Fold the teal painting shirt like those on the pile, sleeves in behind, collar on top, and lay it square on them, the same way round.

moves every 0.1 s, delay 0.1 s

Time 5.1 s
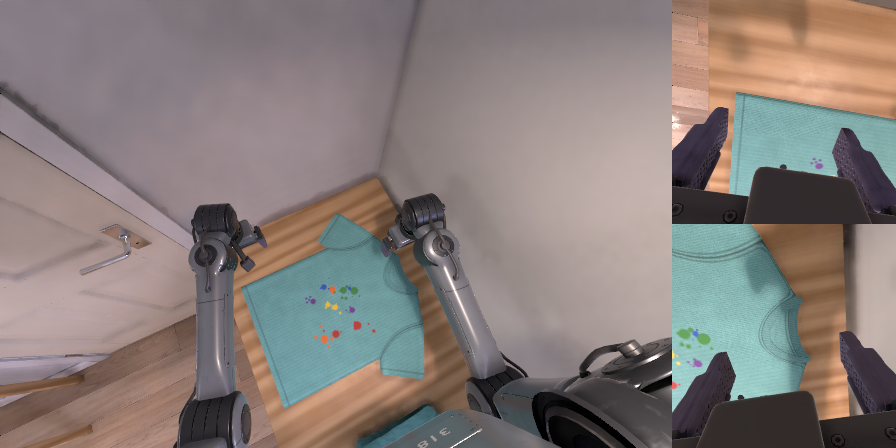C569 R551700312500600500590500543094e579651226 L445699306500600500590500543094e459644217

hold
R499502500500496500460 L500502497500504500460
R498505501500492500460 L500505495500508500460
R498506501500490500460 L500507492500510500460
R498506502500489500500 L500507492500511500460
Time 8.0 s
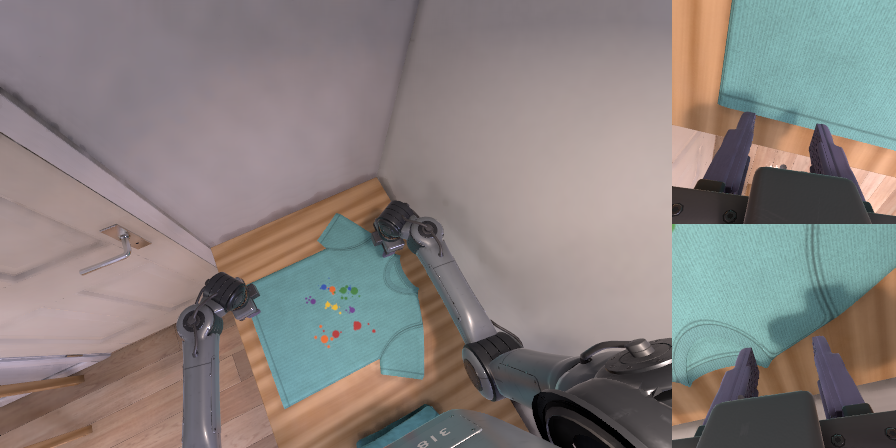C569 R542724319501600500464500593050e579651241 L446724274500600500551500414050e454651190

R500503500500495500500 L500503496500505500500
hold
R500500501
hold
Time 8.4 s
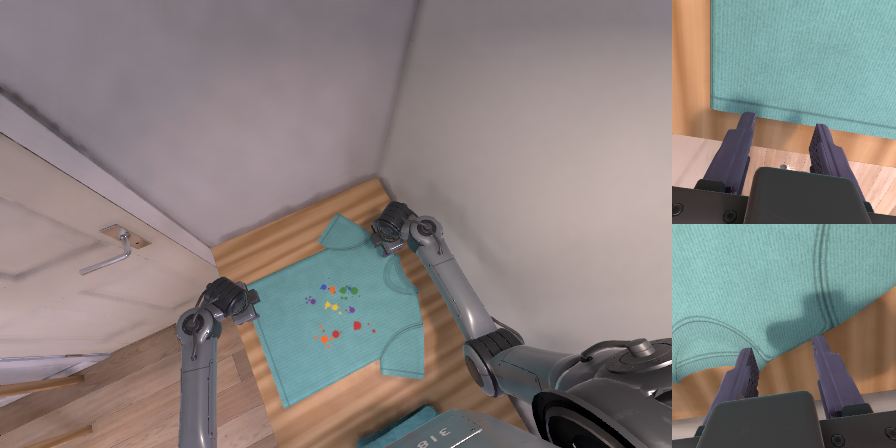C569 R542725319500600500456500590050e580651242 L446725272500600500543500410050e453651189

R500501500 L500501500
R500505500 L501505500
R500509500 L500510500
R501513501 L499514499
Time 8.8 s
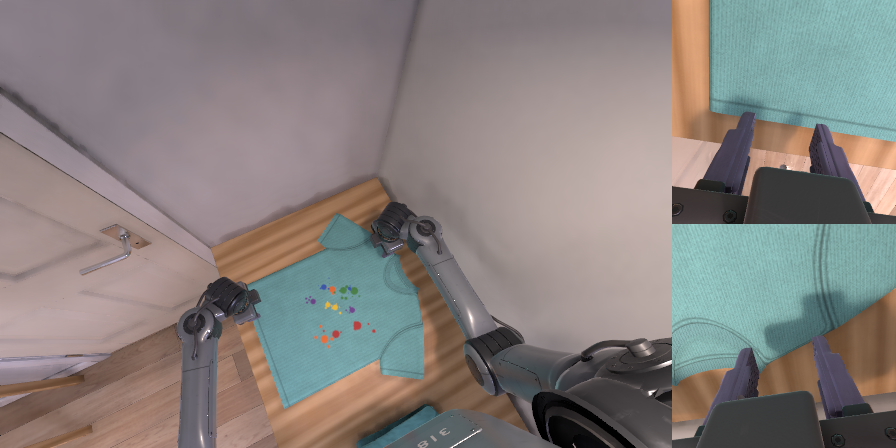C568 R542727319500600500457500590050e580651242 L446727272500600500544500410050e453651189

R501516500 L500516499
R501517500 L501516499
R501516500 L500516499
R501514500 L500514499
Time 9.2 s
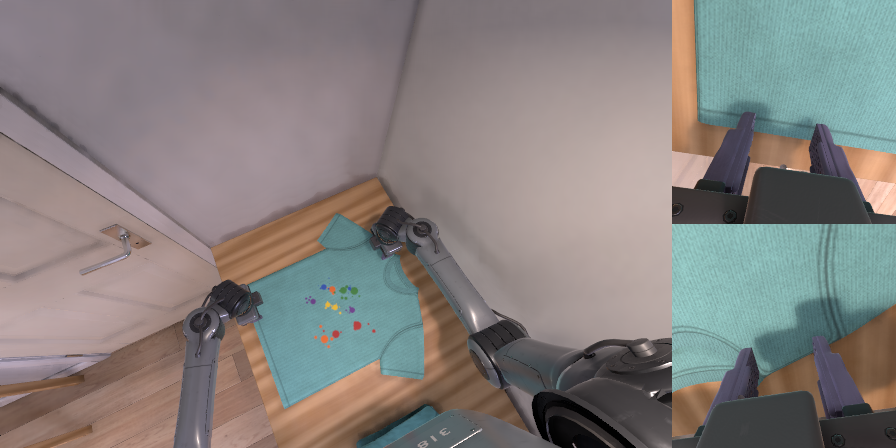C568 R542733319500600500457500590050e582651245 L446733272500600500544500410050e449650190

R500511500 L501511500
R500506501 L501506500
hold
hold
